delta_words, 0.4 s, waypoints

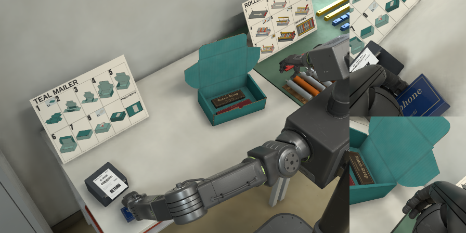R 420 1244 1277, -13 99 11, -77 -17 61, 36, tips 13 15 104, 17 63 106, 3 64 105, -11 64 102, -23 65 92. L -206 1368 724, 0 100 0, 50 0 -86, 53, tips 13 -8 105, 17 -76 108, 3 -72 105, -10 -72 102, -23 -73 92. Base. Camera 1391, -4 76 65, 100 5 0

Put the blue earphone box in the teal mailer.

R right 1 open 1t500500500i500500500m500500500r500499500l500500500 L right 43 up 90 away 4 tipaway 4 cw 2 tipleft 2 close 15t500485498i500502499m500507499r500501500l500500499 B500500500
